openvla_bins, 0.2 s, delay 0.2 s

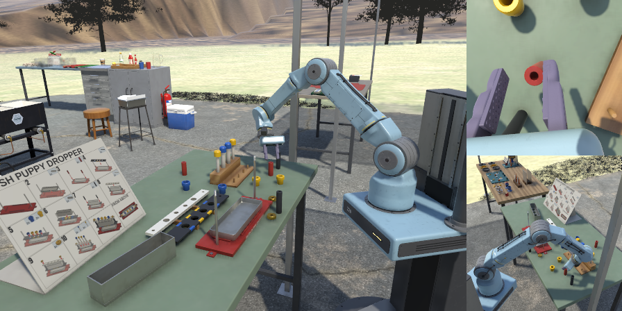R 145 7 1513, 7 96 -26, -100 5 -8, 37. Camera 596, -2 -94 -33

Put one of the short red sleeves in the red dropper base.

128 137 131 128 128 128 131
